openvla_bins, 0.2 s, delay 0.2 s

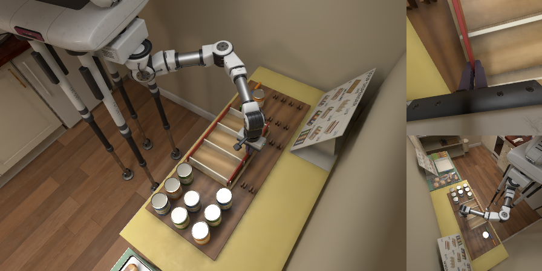R 205 69 1159, 7 55 83, -81 -45 37, 5. Base. Camera 1093, -6 -55 -83

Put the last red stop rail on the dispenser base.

128 128 128 128 128 128 39 128 128 128
